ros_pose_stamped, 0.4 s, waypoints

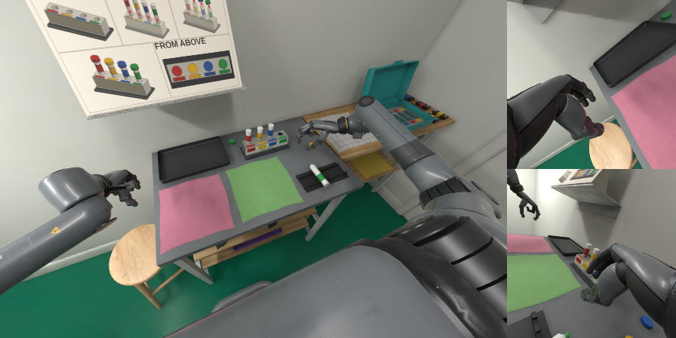R 534 -420 919, 6 52 -85, 75 54 39, 32, tips 17 22 124, 26 71 125, 6 71 125, -13 41 66. L 533 218 921, 0 0 -100, -100 -1 0, 48, tips 17 -15 124, 26 -79 125, 6 -79 124, -13 -40 67. Base. Head -22 51. Camera 121 -29 1410, 58 -24 -78, -37 -93 0
right_pose: {position: {x: 0.5343, y: -0.4201, z: 0.9186}, orientation: {x: -0.401, y: -0.874, z: -0.260, w: 0.086}}
right_gripper: {position: 0.0323}
right_thumb: {thumb_x: 0.0165, thumb_y: 0.0220, thumb_z: 0.1236}
right_index: {index_x: 0.0257, index_y: 0.0707, index_z: 0.1245}
right_middle: {middle_x: 0.0056, middle_y: 0.0708, middle_z: 0.1246}
right_ring: {ring_x: -0.0131, ring_y: 0.0406, ring_z: 0.0664}
left_pose: {position: {x: 0.5329, y: 0.2185, z: 0.9207}, orientation: {x: 0.710, y: -0.704, z: -0.002, w: 0.001}}
left_gripper: {position: 0.0477}
left_thumb: {thumb_x: 0.0170, thumb_y: -0.0147, thumb_z: 0.1235}
left_index: {index_x: 0.0265, index_y: -0.0790, index_z: 0.1247}
left_middle: {middle_x: 0.0056, middle_y: -0.0789, middle_z: 0.1244}
left_ring: {ring_x: -0.0131, ring_y: -0.0402, ring_z: 0.0670}
base: {forward: 0.0000, left: 0.0000, turn_left: 0.000}
head: {pan: -0.384, tilt: 0.892}

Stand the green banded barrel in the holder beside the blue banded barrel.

right_pose: {position: {x: 0.4786, y: -0.4291, z: 0.9111}, orientation: {x: -0.253, y: -0.953, z: -0.164, w: -0.021}}
right_gripper: {position: 0.0324}
right_thumb: {thumb_x: 0.0164, thumb_y: 0.0221, thumb_z: 0.1236}
right_index: {index_x: 0.0260, index_y: 0.0703, index_z: 0.1247}
right_middle: {middle_x: 0.0056, middle_y: 0.0702, middle_z: 0.1247}
right_ring: {ring_x: -0.0134, ring_y: 0.0408, ring_z: 0.0659}
left_pose: {position: {x: 0.5329, y: 0.2185, z: 0.9205}, orientation: {x: 0.710, y: -0.704, z: -0.002, w: 0.001}}
left_gripper: {position: 0.0485}
left_thumb: {thumb_x: 0.0171, thumb_y: -0.0139, thumb_z: 0.1235}
left_index: {index_x: 0.0264, index_y: -0.0787, index_z: 0.1247}
left_middle: {middle_x: 0.0056, middle_y: -0.0784, middle_z: 0.1244}
left_ring: {ring_x: -0.0131, ring_y: -0.0402, ring_z: 0.0671}
